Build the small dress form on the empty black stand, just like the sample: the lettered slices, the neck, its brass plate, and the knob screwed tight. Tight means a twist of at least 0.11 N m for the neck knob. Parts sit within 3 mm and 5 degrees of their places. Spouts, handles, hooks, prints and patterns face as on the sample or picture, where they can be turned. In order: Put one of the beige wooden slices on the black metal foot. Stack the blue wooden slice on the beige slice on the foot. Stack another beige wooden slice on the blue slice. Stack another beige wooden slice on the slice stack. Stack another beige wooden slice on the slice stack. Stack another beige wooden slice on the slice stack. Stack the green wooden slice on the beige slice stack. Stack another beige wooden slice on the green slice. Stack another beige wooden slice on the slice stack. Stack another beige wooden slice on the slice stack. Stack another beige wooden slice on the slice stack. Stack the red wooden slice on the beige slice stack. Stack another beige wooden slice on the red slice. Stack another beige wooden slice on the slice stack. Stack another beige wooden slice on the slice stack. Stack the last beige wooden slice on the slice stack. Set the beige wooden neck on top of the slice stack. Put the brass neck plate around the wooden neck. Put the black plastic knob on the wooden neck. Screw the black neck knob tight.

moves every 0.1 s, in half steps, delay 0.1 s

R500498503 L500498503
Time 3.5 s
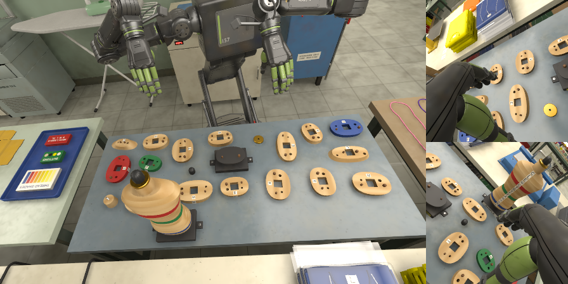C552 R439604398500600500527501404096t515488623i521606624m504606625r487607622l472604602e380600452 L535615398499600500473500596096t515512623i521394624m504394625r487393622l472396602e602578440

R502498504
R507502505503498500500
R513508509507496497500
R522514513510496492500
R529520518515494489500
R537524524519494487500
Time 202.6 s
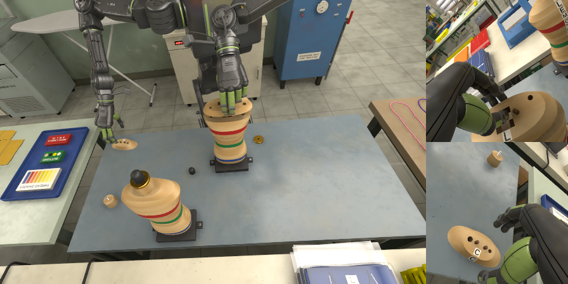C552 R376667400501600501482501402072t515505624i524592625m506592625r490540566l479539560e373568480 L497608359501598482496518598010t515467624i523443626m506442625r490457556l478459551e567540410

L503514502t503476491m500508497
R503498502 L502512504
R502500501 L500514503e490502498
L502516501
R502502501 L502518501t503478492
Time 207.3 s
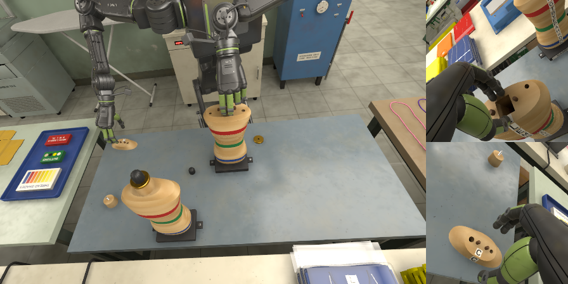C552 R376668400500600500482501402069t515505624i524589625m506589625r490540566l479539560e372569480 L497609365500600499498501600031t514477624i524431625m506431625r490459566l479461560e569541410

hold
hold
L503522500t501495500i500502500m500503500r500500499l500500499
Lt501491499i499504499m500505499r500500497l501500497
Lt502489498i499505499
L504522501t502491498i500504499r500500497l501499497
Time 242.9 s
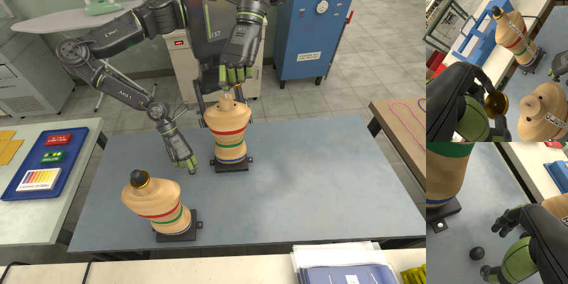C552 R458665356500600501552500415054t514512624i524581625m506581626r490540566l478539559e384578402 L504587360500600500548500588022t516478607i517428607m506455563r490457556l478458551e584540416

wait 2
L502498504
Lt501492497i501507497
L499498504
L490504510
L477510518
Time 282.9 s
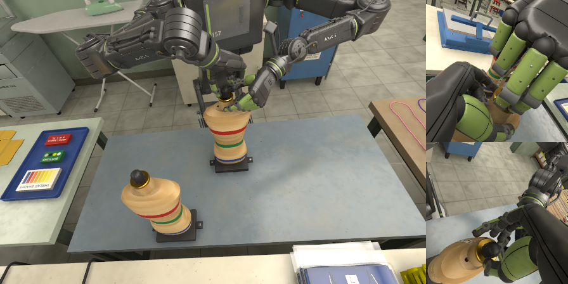C552 R497592366500600500575500566033t515523624i524571626m506571626r490540566l479539560e418567377 L499604366411545506506500600037t515489624i515418626m506457574r490460566l479461560e609582425

hold
hold
R503500502
hold
hold
Rt500501500i500498500m500498500
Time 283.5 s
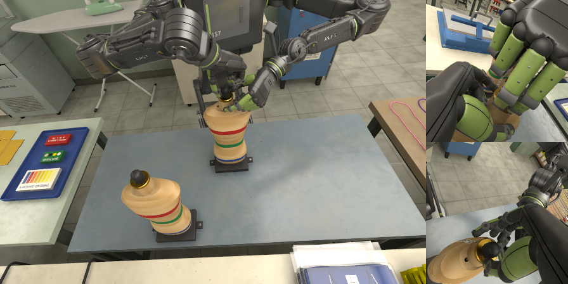C552 R497592366500600500575500566033t515523624i524571626m506571626r490540566l479539560e418567377 L499604365411545506506500600037t515489624i515418626m506457574r490460566l479461560e609582425

R499498502500504500500t500512500i500487500m500488500
R497498500500510500500
R496500502500526500500t500501499i500499499m500500499
R498502503497546500500t501503498i499500498m500503498r500500498l500500499e461494517
R498502503497570500500t502509497i499497498m500499498r500500497l501500497
R498498503497590500500t503511497i499495498m500496498
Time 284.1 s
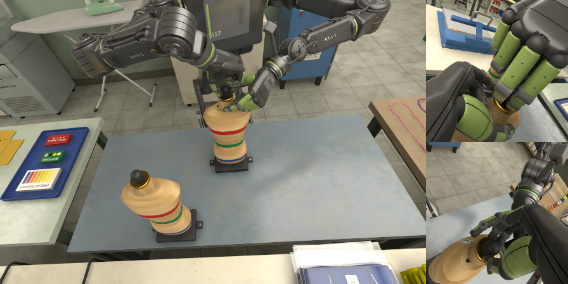C552 R497593365499600500590501544022t514528624i524565625m506565624r490540565l478539559e410566381 L499604365411545506507500600037t515489624i515418626m506457574r490460566l479461560e609582425

R498496503498596499500t502508498i499496499m500497499r500500497l501501497e446474535
R498496503498596499500t502511497i499492498m500495498r500500497l501501497
R498496503500596500500r500500497
R498494503500596500500r500500497l500500498
R499494502498596499500r500500497l500500498
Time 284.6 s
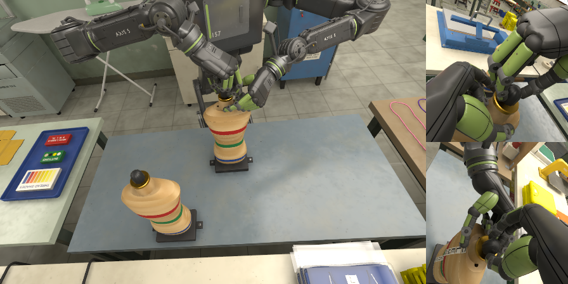C552 R496593366500600501591501458019t514530623i524565625m506563624r490540561l480540555e401558388 L499604366411545506506500600037t515489624i515418626m506457574r490460566l479461560e609582425

R499494502498596499500l500500498e533456491
R499494504498598499500r500501498l500501498
R499494504498600499500
R500494503500600500500e586448477
R502494504500600500500r499501499l500501499
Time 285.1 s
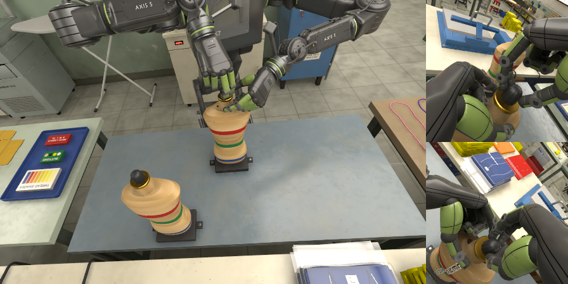C552 R495593366501600501522500402019t515530623i524565625m506562624r491541557l479541552e416546383 L499604365411545506506500600037t515489624i515418626m506457574r490460566l479461560e609582425

R502496504499600502500e599432498
R502496504499598502500e599408523
R500496503497584500500t503511497r500501499e585412535
R502496501497564500500e564444527
R500496500500538500500t503508498i498494498m500497499r500501499
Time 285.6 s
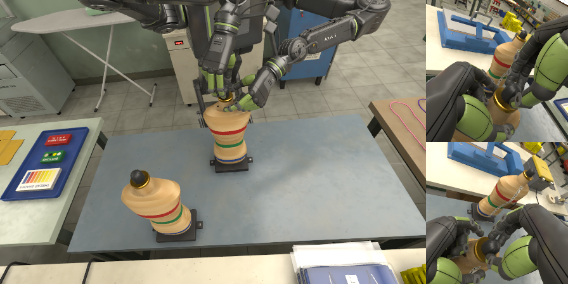C552 R496593366500600500440500420018t515530623i524565625m506562624r490542556l478542551e439527388 L499604366411545506507500600037t515489624i515418626m506457574r490460566l479461560e609582425

Rt503506499
R497496500500502500500
Rm500498500
Rt501508498i500495499
hold
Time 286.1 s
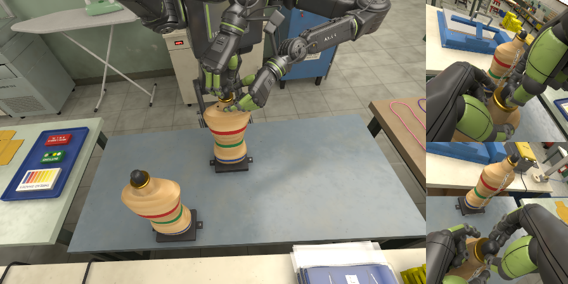C552 R496593366500600500431500427019t516529624i524565625m506562624r490543556l478542551e440526388 L499604366411545506506500600037t515489624i515418626m506457574r490460566l479461560e609582425

hold
R496496502t501509498i499493499m500497499
hold
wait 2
R498496503500496500500t500506499i499496499m500498499
R498494503500488500500t500502500i500499500m500499500
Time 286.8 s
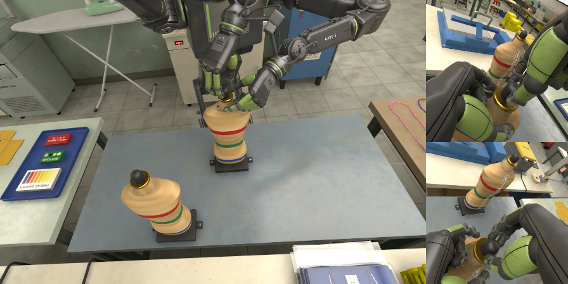C552 R496593366500600500432500427019t516529624i524564626m506561624r490543556l478542551e440526388 L499604366411545506506500600037t515489624i515418626m506457574r490460566l479461560e609582425

R499494502500470500500t500499500i500502500m500502500
R499494502501450498500t500497500i500504500m500504500
R496494502501422498500t500494500i500507500m500508500r500500501l500500501e426514505
R496496502500398500500t499495500i500505500r500500503l500499503
R497498500500388500500t499498500m500505501r500499504e391546509
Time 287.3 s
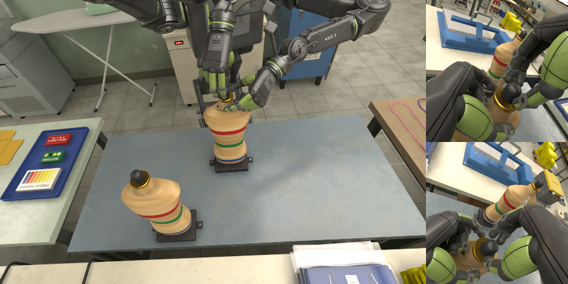C552 R495592366500600500485500401032t516523624i524571626m506568625r490543557l478541552e424530389 L499604366411545506507500600037t515489624i515418626m506457574r490460566l479461560e609582425

R499500502500388500500i500500499r500498506l501498505
R499500502500394500500r500499504l500499504
R502500501502402501500r500501503l500500503
R503500502503406500500r500500502l500500502e451550507
R503500502503410500500r500500502
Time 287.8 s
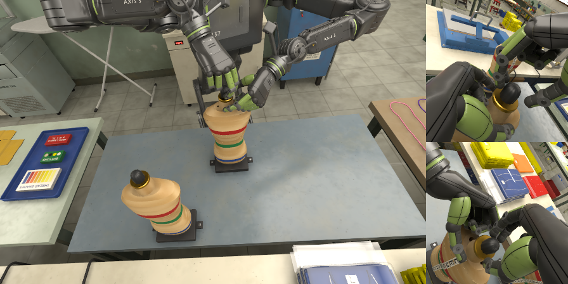C552 R496592366499600500573501432033t515523624i524571625m506570625r490542563l478540557e402545391 L498604365411545506506500600037t515489624i515418626m506457574r490460566l479461560e609582425

R503498502501412498500l501500501e487564484
R503500502500408500500r500499501l501500501e507586466
R502502501502402501500r500499501e528590456
R503502502503396500500r500499501
R505500503501390498500l500500501
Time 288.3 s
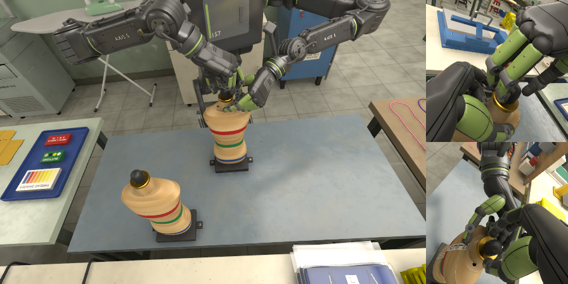C552 R496592366500600501599500514033t515523624i524571625m506570626r490540565l479539559e406564383 L498604365411545506506500600037t515489624i515418626m506457574r490460566l479461560e609582425

R505498503500402500500
R505498503500426500500
R502498504500456500500
R499498504500482500500
hold
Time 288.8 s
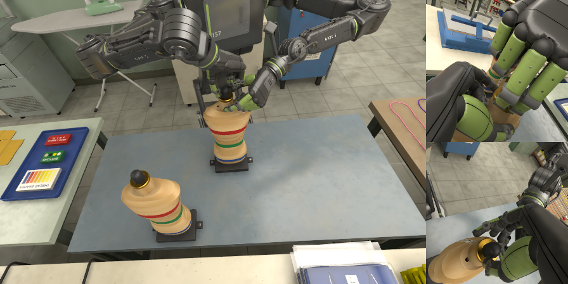C552 R497592366500600500575500566033t515523624i524571625m506570626r490540566l479539560e417567377 L499604365411545506506500600037t515489624i515418626m506457574r490460566l479461560e609582425

hold
hold
R502498501
R502498501500502500500t500509500i500492500m500491500
R502498501500506500500t500512500i500488500m500488500
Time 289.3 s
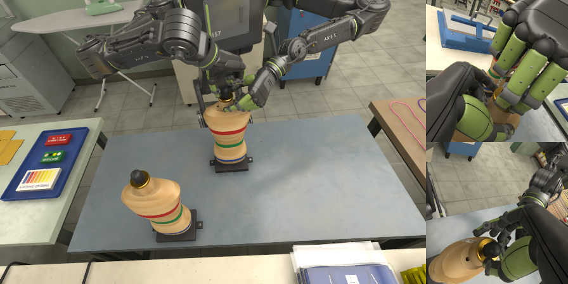C552 R497592365500600500575500566029t515525625i524569625m506569626r490540566l479539560e418567377 L499604365411545506506500600037t515489624i515418626m506457574r490460566l479461560e609582425

R502498501500514500500t500508500i500491500m500495500
R500500503497530500500t500503498i499502499m500501498l500500499
R499502502497550500500t501509496i499501498m500499497r500500498l500500497
R499502502500574500500t502513495i499498498m499496497r500500497e447488527
R499498502500592500500t502511497i499496499r500500497l501500497
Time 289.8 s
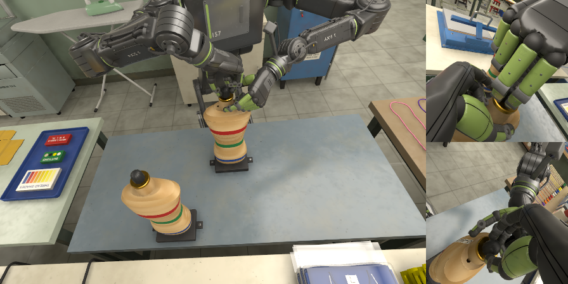C552 R497593365500600500594500533019t515531623i524566625m506565624r490540564l478539557e409566381 L498604365411545506507500600037t515489624i515418626m506457574r490460566l479461560e609582425

R498496503497598500500t501510498i499494499m500494499r500500497l501501498
R498496503497600500500r500500497l501501498
R499496502498598499500t501510497i499493498r500500497l500500498
R499496502498596499500r500500497l500500498e498460510
R499496502498596499500
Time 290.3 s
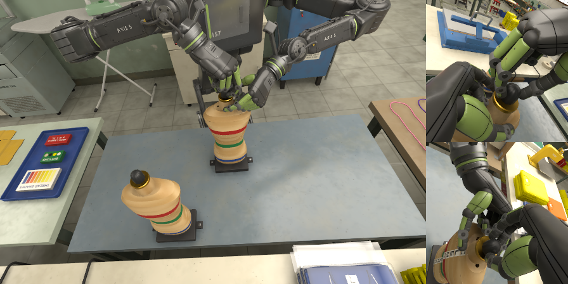C552 R496593365500600500584500445019t515531624i524565625m506564625r490540559l479540554e401558387 L499604366411545506506500600037t515489624i515418626m506457574r490460566l479461560e609582425

R499496502498598499500r500501498l500501498
R499496502498598499500
R499494502500600500500e572450477
R500494503500600500500r499501499l500501499
R502496504498600499500e592450484
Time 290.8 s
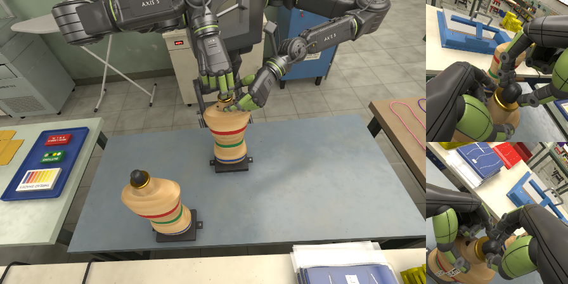C552 R495593365500600501507501400019t515531624i524565625m507564625r490541557l478541552e417546382 L499604365411545506507500600037t515489624i515418626m506457574r490460566l479461560e609582425

R502498504498600499500e595428503
R500498503499596502500i499494499m499494497r500501499e594408526
R500496503499580502500e581418534
R500496503500556500500e558446528
R500496500498530499500
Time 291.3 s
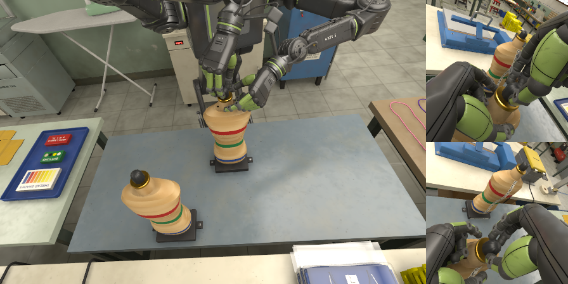C552 R496593366500600500434500425019t515531623i524565625m506563625r490542556l478542551e439527388 L499604366411545506507500600037t515489624i515418626m506457574r490460566l479461560e609582425

Rt502512497i499493498m500494498r500501499
hold
hold
R498496503500494500500t502509498i499495499m500496498
R498494503500488500500t501503499i500498499m500499499
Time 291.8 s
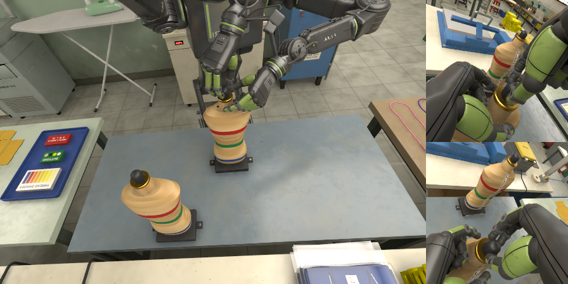C552 R496593365500600500431500427019t515530624i524565625m506563625r490543556l478542551e440526388 L499604366411545506506500600037t515489624i515418626m506457574r490460566l479461560e609582425

R496494502500470500500t500499500i500501500m500501500
R497494500500448500500t499497500i500503500m500503500e458502505
R499496502500420500500t499496500i500505500m500505500
R498496503502398501500i500504500
R496498502502390501500i500502500m500503500r500500501e391548507
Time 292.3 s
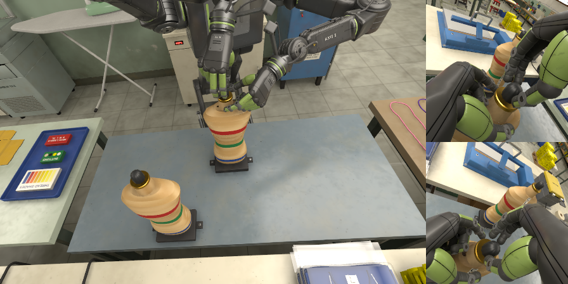C552 R496592366500600500485500401028t515526624i524570625m506568625r490543556l478542551e424529389 L499604366411545506506500600037t515489624i515418626m506457574r490460566l479461560e609582425

R497500500501388498500t500498500m500502500r500499502l500500503
R502500501501394498500r500498506l501498505
R502500501500402500500t500498500i500501500r500499504l500499503e432558511
R503500502502406501500r500499506l501498504
R505500503503410500500m501501500r500499505
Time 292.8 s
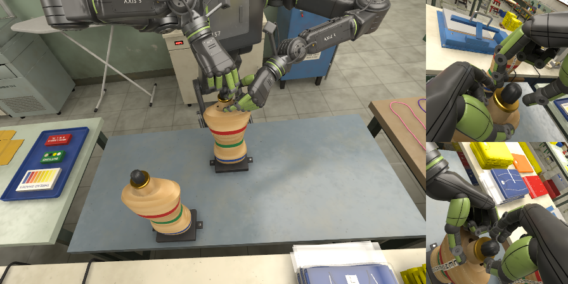C552 R496592365499600500573501432032t514524624i524571625m506570625r490541562l478540556e403545392 L498604365411545506506500600037t515489624i515418626m506457574r490460566l479461560e609582425

R503498502501412498500l501499503e484562484
R503500502500410500500l500500502e504584466
R502502504500406500500r500500501e525592457
R502502504502398501500l500500501
R503500502502392501500
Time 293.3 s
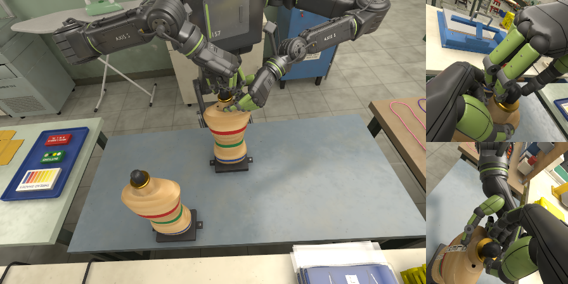C552 R496592365499600500599501513033t514523624i524571625m507571625r490540566l479539559e406564383 L498604365411545506506500600037t515489624i515418626m506457574r490460566l479461560e609582425

R505498503501402498500
R504498505501422498500
R502498504500452500500
R500498503
R498498503500496500500
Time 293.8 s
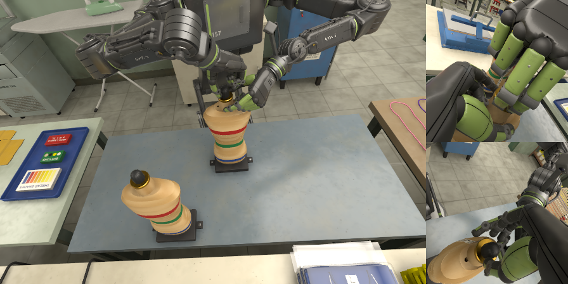C552 R497592365500600500575500566033t515523624i524571625m507571625r490540566l479539560e418567377 L499604365411545506506500600037t515489624i515418626m506457574r490460566l479461560e609582425

hold
Ri500499500m500499500
R502498501499504502500t500511500i500488500m500488500
R502498501499508502500
R499500502498520499500t500505500i499495500m500493500
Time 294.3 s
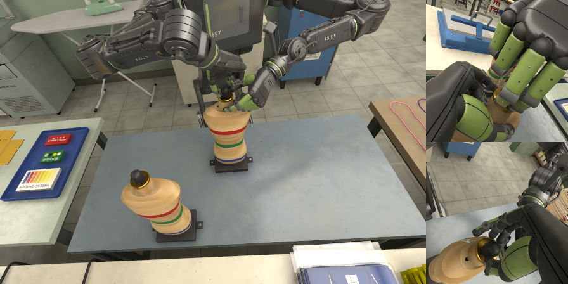C552 R497592365500600500577500564020t515528625i525564626m507563626r490540566l479539560e418567377 L499604365411545506506500600037t515489624i515418626m506457574r490460566l479461560e609582425

R498502503498536499500t501502499i499501499m499503499r500500499
R498502503499558502500t502508497i499499498m499501498r500500497l500500497e452490523
R498500503499582502500t503512496i499496498m499498498l501500497
R499498502498594499500t502510497r500500497
R499496502498596499500t502511497i499492498m500494498r500500497l501501498
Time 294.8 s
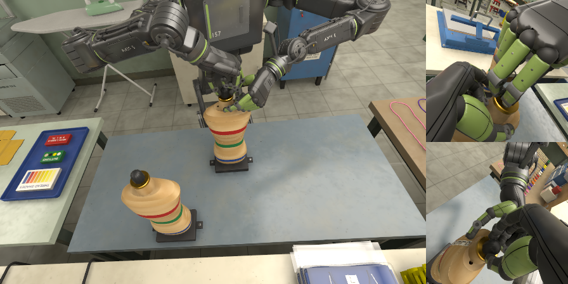C552 R496593365500600500600500509019t515530623i524565625m506564624r490540563l479539557e405564384 L498604366411545506507500600037t515489624i515418626m506457574r490460566l479461560e609582425

R499496502498596499500r500500497l500500498
R499496502498596499500r500500497l500500498e485462519
R499496502500596500500r500500497l500500498
R497494500500598500500
R499494502498598499500r500501498l500501498
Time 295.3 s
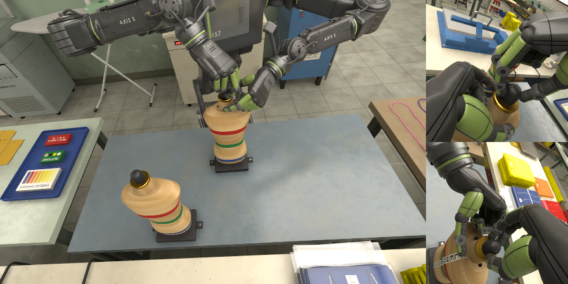C552 R496593365500600501569501428019t515530623i524564625m506563624r491540559l479540553e403555387 L499604366411545506506500600037t515489624i515418626m506457574r490460566l479461560e609582425

R499494502498598499500
R499494502498588499500e567454481
R500494503497568500500r499501499l500501499
R500496503499544502500
hold
